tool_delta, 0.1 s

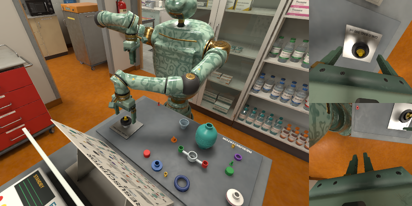R -118 355 862, 0 100 0, -33 0 -94, 18. L -140 537 586, -1 100 0, -81 0 58, 105. Base. Camera 625, 1 61 79, 100 -2 0

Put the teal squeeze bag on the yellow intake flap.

L500500496500500500500 B500500500
